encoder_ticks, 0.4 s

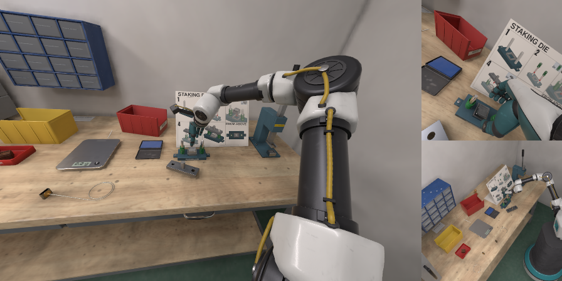R joints -12 130 91 -81 39 -119, 536 -443 108, 10 9 -99, 78 -63 2, 52, tips 15 13 124, 21 80 126, 4 80 125, -13 81 121, -27 83 110. Torso joints 239. Base. Head -48 27. Camera 120 -73 456, 54 -66 -53, -73 -67 10
1913,3527,3082,1131,2492,688,52,15,13,124,21,80,126,4,80,125,-13,81,121,-27,83,110,239,0,0,2048,1506,2353

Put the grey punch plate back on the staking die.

2018,3530,3229,1003,2544,1025,52,15,13,124,21,80,126,4,80,125,-13,80,121,-27,83,110,239,0,0,2048,1508,2354
